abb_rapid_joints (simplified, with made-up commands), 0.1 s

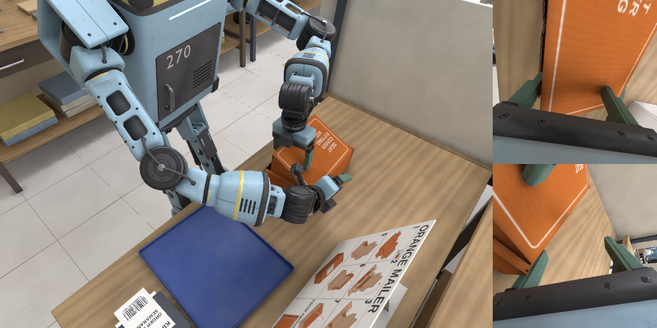R joints 64 15 -61 53 111 -48 29, 590 0 872, 17 86 -47, 36 39 85, 92. L joints 82 14 -86 92 65 -87 -17, 444 9 898, 9 -1 -100, 99 -7 9, 91. Torso joints 496. Base. Camera 720 -615 1582, -40 56 -73, 82 58 0
T_ROB_R: MoveAbsJ [63.9,15.5,-60.7,53.0,111.4,-47.8,28.6], v10, fine, tool0;
T_ROB_R: g_MoveTo 91.6;
T_ROB_L: MoveAbsJ [81.7,14.3,-86.2,91.9,64.9,-87.3,-16.7], v10, fine, tool0;
T_ROB_L: g_MoveTo 90.7;
Set_torso [495.7];
Set_base [0.0,0.0,0.0];

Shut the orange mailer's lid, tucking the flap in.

T_ROB_R: MoveAbsJ [63.6,15.6,-60.8,53.8,111.3,-47.2,29.4], v50, fine, tool0;
T_ROB_R: g_MoveTo 91.8;
T_ROB_L: MoveAbsJ [80.4,14.0,-86.4,90.9,65.9,-87.2,-17.4], v100, fine, tool0;
T_ROB_L: g_MoveTo 90.2;
Set_base [-0.1,0.0,0.0];
